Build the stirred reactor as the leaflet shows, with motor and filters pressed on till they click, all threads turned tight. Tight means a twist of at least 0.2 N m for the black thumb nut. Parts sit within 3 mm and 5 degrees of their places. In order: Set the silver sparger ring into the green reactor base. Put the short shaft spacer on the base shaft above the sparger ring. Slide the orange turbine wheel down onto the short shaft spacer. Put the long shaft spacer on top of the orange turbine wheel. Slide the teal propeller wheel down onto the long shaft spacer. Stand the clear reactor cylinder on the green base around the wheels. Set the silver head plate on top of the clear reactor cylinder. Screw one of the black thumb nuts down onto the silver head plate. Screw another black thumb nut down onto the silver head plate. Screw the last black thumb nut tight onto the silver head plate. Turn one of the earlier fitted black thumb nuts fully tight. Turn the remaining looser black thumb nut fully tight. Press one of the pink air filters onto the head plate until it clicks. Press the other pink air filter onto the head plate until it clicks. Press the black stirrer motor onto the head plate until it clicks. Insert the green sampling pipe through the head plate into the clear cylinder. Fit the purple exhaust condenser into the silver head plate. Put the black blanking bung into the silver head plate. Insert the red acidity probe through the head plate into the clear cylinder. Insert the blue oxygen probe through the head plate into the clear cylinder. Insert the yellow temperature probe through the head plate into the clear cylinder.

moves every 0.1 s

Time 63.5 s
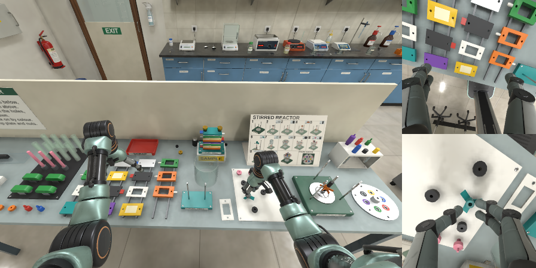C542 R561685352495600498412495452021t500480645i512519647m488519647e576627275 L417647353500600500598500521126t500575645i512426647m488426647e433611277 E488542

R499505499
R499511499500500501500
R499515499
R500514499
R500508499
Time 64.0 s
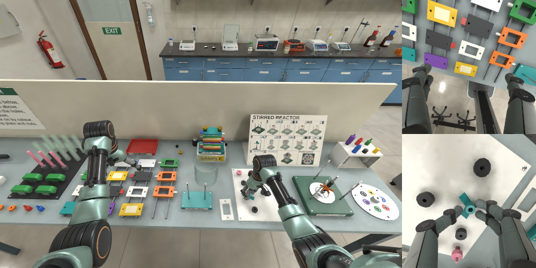C542 R561691352494600497412494452021t500480645i512519647m488519647e575627275 L417647353500600500598500521126t500575645i512426647m488426647e433611277 E488542

hold
R499499499
Rt500505500i500495500m500495500
hold
R500499499t500505500i500495500m500495500
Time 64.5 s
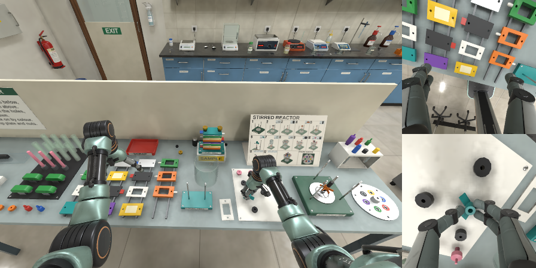C542 R561692352494600497413494452014t500484645i512515647m488515647e575627275 L417647353500600501598500521126t500575645i512426647m488426647e433611277 E488542

Rt500502499i500498499m500499499
Rt500505499i500496499m500496499
Rt500501500i500498500m500499500
Rt500504499i500496499m500497499
Rt500506497i500494498m500495498
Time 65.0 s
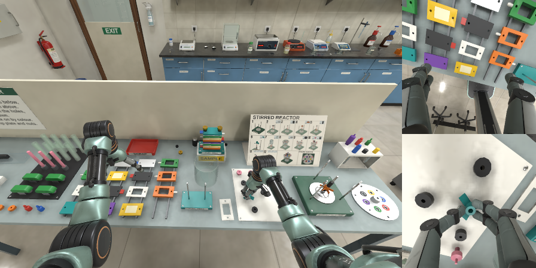C542 R561692352494600498413494452009t500487645i512513647m488513646e575627275 L417647353500600500598500521126t500575645i512426647m488426647e433611277 E488542

Rt500507497
Rm500495499
Rt500506498i500494498
hold
Rm500495498
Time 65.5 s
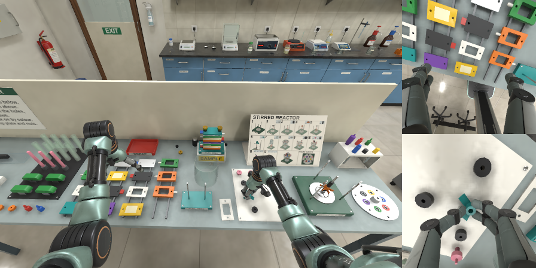C542 R561692352494600497413494452007t500487645i512512646m488512646e575627275 L417647353500600500598500521126t500575645i512426647m488426647e433611277 E488542

Rt500507498
Rt500507497
R500496499i500494498
R500490499
R506483499500501500500
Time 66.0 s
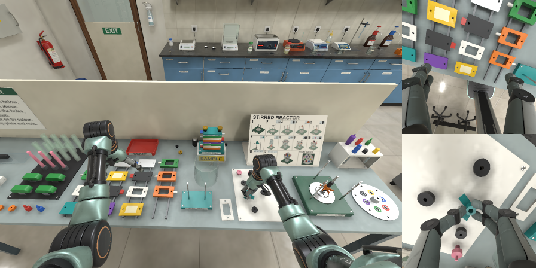C542 R561689352494600498413494452007t500488645i512512646m488512646e575627275 L417647353500600500598500521126t500575645i512426647m488426647e433611277 E488542

R516477500500502500500
R530474501500505500500
R541473501499507500500
R549473502499508500500
R550474503500508500500
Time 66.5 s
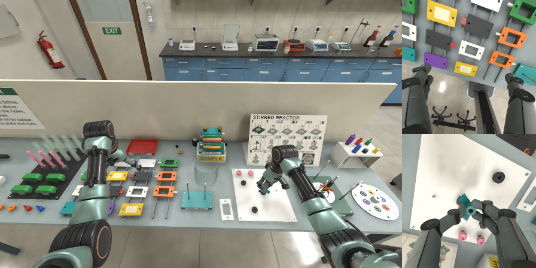C542 R579676354494600497408494461007t500488645i512512646m488512646e590621276 L417647353500600500598500521126t500575645i512426647m488426647e432611277 E488542

R550475503500508500500
R550475503500508500500
R550475504500509500500
R549475505500509500500
R549474506500509500500
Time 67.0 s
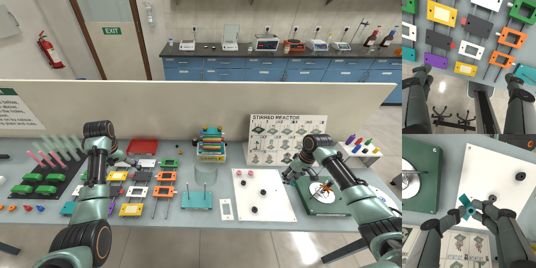C542 R606664357494600498403493476007t500488645i512512646m488512646e609607277 L417647353500600500598500521126t500575645i512426647m488426647e432611278 E488542

R549473505500509499500
R547473502501510499500
R548471500501510499500
R549472496500510500500
R549476494500509500500
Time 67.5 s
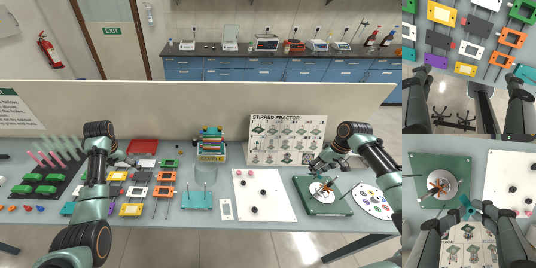C542 R631651357494600499400494494007t500488645i512512646m488512646e620593279 L417647353500600501598500521126t500575645i512426647m488426647e432611278 E488542

R550481492500507500500
R546488491500506500500
R537494492500504499500
R523501495500502499500
R511503497500501499500
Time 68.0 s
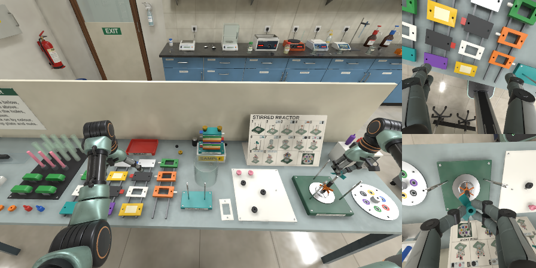C542 R650647355494600500400494501007t500488645i512512646m488512646e623585281 L417647353500600500598500521126t500575645i512426647m488426647e432611278 E488542

hold
R499499498
hold
hold
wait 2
R498498498
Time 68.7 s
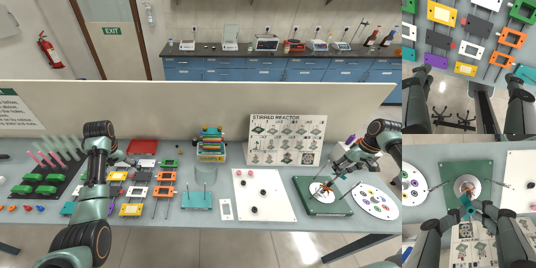C542 R651648355494600500400494502007t500488645i512512646m488512646e623586281 L417647353500600501598500521126t500575645i512426647m488426647e432611277 E488542

hold
hold
hold
R499500497500500501500
R499501495499500502500
R499503495499500502500
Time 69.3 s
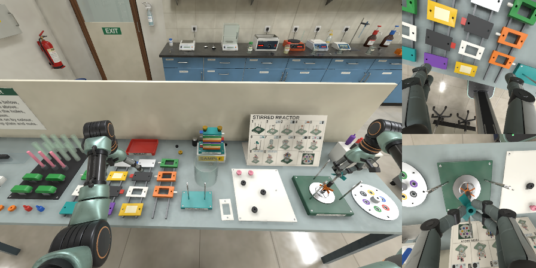C542 R650648354493600499400493502007t500488645i512512646m488512646e623586281 L417647353500600500598500521126t500575645i512426647m488426647e432611277 E488542

R499504497499500501500
R499504498
R499504498
R499503498
hold
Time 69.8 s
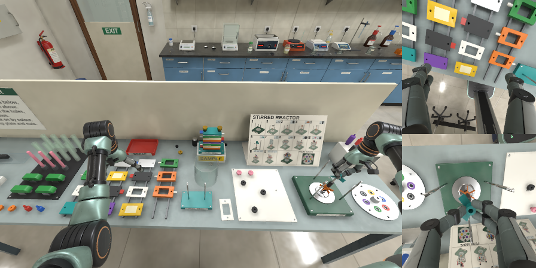C542 R650651353492600498400492502007t500488645i512512646m488512646e622587282 L417647353500600500598500521126t500575645i512426647m488426647e432611277 E488542

hold
hold
R499502498
R499507498
R498515498
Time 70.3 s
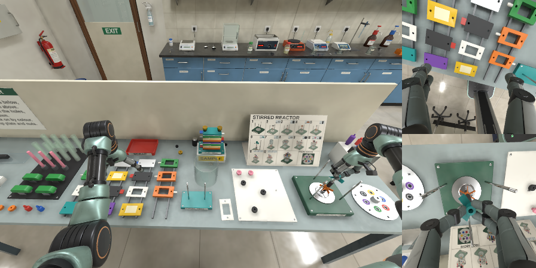C542 R650653354492600498400492502007t500488645i512512646m488512646e621588282 L417647353500600500598500521126t500575645i512426647m488426647e432611277 E488542

R498519498
R499517498
R499511498t500505498i500495498
R499504498t500502500i500498500m500499500
Rt500499500i500501500m500501500
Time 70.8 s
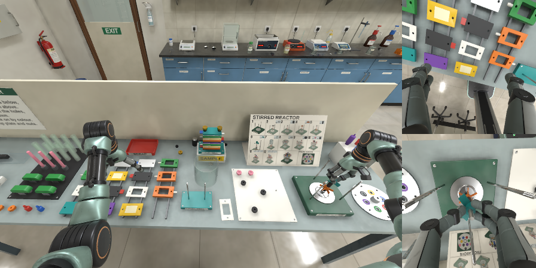C542 R650660354492600498400492502008t500487645i512512647m488512646e618591284 L417647353500600500598500521126t500575645i512426647m488426647e432611277 E488542

Rt500498500i500502500m500502500
Rt500497500i500504500m500504500
Rt500496500i500505500m500505500
hold
Ri500503500
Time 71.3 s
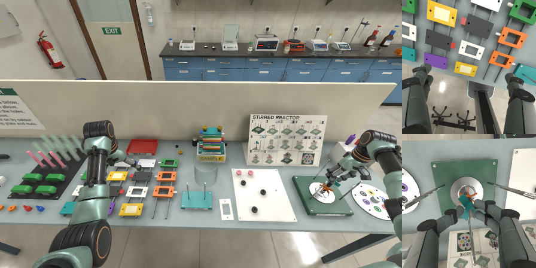C542 R650660354492600498400492502018t500482645i512517647m488517646e618591284 L417647353500600500598500521126t500575645i512426647m488426647e432611277 E488542

Rt500498500i500502500
Rm500501500
Ri500501500
Rt500499500
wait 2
R499494498
R499490498
R499488498
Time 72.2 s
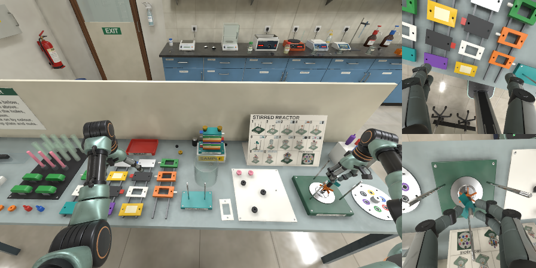C542 R650658353492600498400492502021t500480645i512519647m488518646e619590284 L417647353500600500598500521126t500575645i512426647m488426647e432611277 E488542

R499489498
R499492498
hold
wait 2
Rt500495502i500505502m500505502
Rt500474504i500526504m500526504
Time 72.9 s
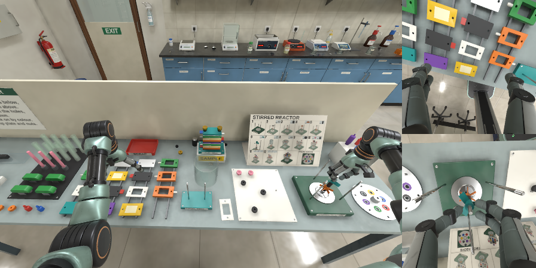C542 R650656353492600498400492502022t500479646i512519647m488519646e620589283 L417647353500600500598500521126t500575645i512426647m488426647e432611277 E488542

Rt500445497i500554498m500556498
Rt500433485i500566488m500564489
Rt500442477i500557480m500559479
Ri500538480m500537480
Ri500519487m500520487
